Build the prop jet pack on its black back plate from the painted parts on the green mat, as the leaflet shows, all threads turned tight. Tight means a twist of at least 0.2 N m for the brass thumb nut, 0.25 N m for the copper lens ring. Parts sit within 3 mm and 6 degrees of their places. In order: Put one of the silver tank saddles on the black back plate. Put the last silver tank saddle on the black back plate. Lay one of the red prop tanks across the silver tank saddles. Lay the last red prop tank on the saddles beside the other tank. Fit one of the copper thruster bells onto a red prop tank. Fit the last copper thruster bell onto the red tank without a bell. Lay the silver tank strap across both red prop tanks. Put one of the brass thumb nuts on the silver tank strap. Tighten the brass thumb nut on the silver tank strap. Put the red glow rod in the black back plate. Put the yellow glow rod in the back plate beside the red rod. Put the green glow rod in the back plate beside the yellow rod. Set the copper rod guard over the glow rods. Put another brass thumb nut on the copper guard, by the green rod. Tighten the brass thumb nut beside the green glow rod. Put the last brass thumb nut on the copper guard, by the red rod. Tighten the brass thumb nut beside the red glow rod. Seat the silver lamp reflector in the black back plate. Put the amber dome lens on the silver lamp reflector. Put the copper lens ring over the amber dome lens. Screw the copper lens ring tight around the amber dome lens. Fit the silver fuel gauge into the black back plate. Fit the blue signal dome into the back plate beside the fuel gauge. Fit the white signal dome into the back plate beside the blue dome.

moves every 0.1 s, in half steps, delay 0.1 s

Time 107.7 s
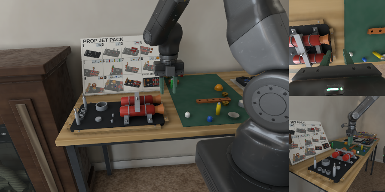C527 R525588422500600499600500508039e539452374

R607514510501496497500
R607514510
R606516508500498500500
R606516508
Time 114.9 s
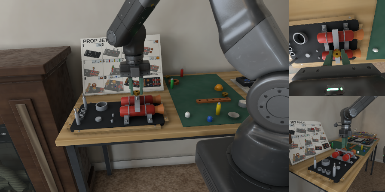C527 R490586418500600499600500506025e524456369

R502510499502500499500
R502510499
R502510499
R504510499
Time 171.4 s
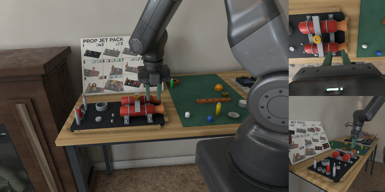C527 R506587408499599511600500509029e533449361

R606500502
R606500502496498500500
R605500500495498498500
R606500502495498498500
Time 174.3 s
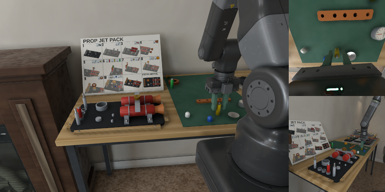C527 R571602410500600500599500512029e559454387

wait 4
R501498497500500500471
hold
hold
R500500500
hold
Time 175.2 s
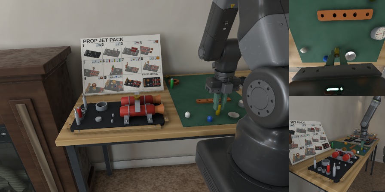C527 R571602410500600500599500512015e559454387

hold
R497490499
R490472497
R471456496
R441454497
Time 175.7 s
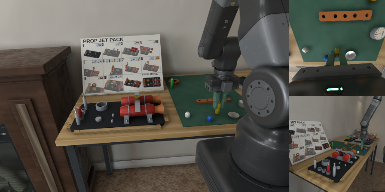C527 R570600410500600500599500512014e559452383

R415458497
R403464495500502500500
R400468496
R398472497
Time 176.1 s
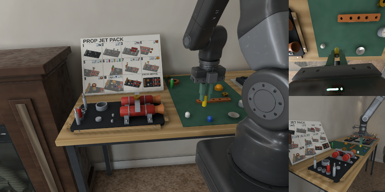C527 R556591409500600500599500512014e552447370

R396474498499502503500
R396476498
R396478498
R395482500501502502500
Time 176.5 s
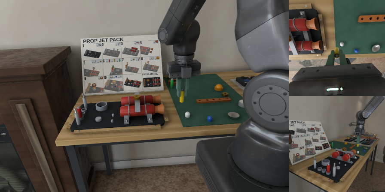C527 R534585408500600500599500510014e545446363

R394486503
R394490503
R396494502498502501500
R396498504
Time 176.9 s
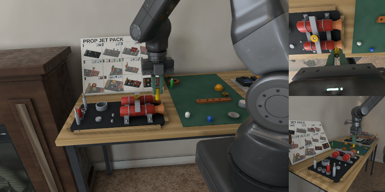C527 R507581408500600501600500509014e536448361

R395502507
R396504508501502502500
R398508508
R399512510
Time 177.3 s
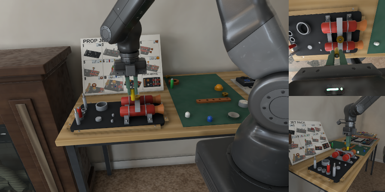C527 R484581409500600500600500508014e524454362

R399516511500502500500
R399518511
R399520511
R399522511501502502500
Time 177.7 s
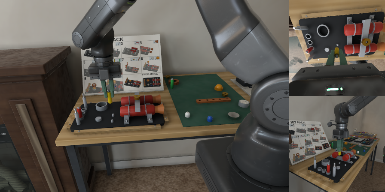C527 R464584411501600500600499507014e510463365

R403524510
R409526510
R426528509
R451530506
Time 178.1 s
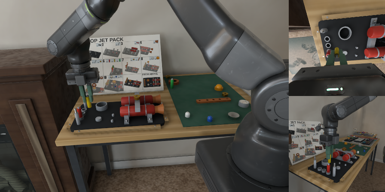C527 R439590414501600500600499506014e496476367

R477522502
R493508498
hold
hold
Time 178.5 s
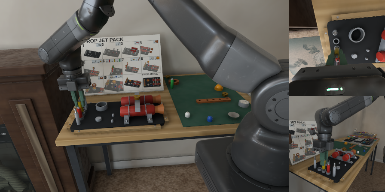C527 R432595415500600500600500506014e491482369

hold
hold
hold
R504498499
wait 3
R502500499
R503504501
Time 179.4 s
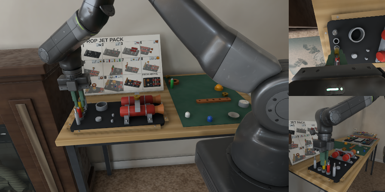C527 R432595415500600500600500506014e491482369

R504508500
R504510499
R502510499
R502510499
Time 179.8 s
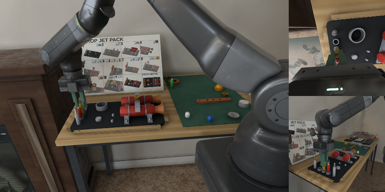C527 R432597415500600500600500506014e491483369

R502510499
R502508499
hold
hold
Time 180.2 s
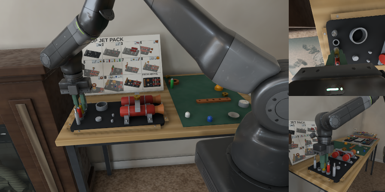C527 R432599415500600500600500506014e490484369

R502500499500500500515
hold
hold
hold
R502494499
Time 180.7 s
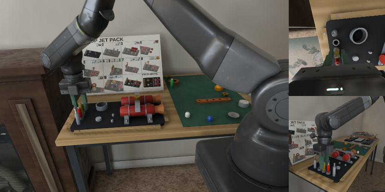C527 R432600415500600500600500506027e490484370

R504470499
R507444502
R533440517
R561450534
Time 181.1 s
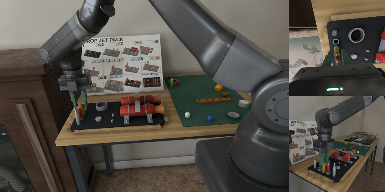C527 R433594415500600500600500506029e492481369

R583468547
R591484551500498500500
R594494554
R594496554500498500500
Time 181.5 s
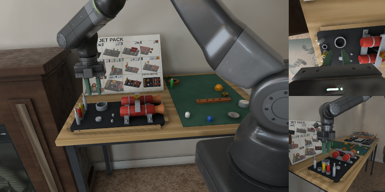C527 R449587425500600500600500506029e502473373

R594498554
R594498554502498499500
R594500554
R594498554500498500500
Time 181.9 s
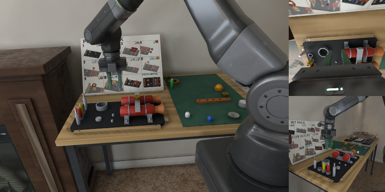C527 R469586438500600500600500508029e512469380

R594498554
R593498556500498500500
R592498554
R594498554501498497500
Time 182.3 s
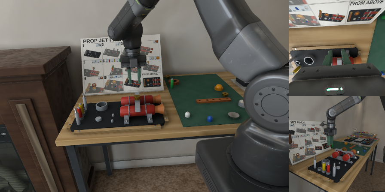C527 R489587450499600500600501509029e522468388

R596498553
R594500554500498500500
R592500554500498500500
R592500554502498499500
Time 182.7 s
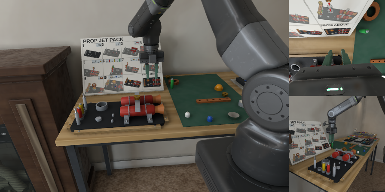C527 R509587463500600500599500511029e531468395

R591504551
R585510546500498500500
R563518535
R539520523
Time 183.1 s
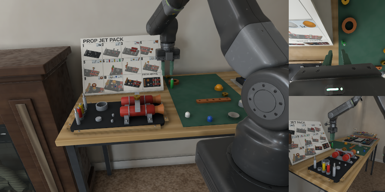C527 R529588474500600500599500512029e540471403

R518514508
hold
hold
hold
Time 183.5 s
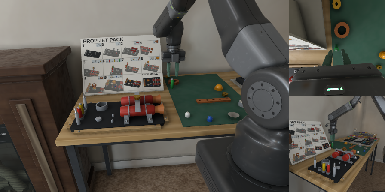C527 R534591478500600500599500513029e543474406

R500498500
hold
R501512497
R499538498
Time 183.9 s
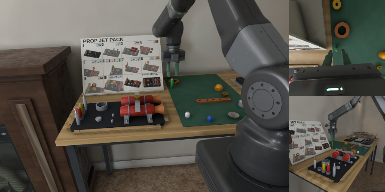C527 R534591478500600500599500512029e542474406

R500550500
R500544500
R501526497
R501510497
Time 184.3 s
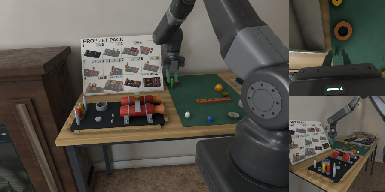C527 R534599478500600500599500512029e541478410

hold
hold
R499498498500500500471
hold
hold
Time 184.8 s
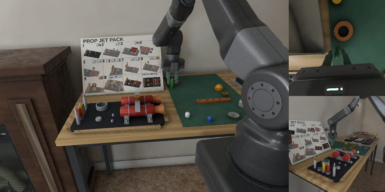C527 R534602478500600500599500512029e541479411

hold
hold
hold
hold
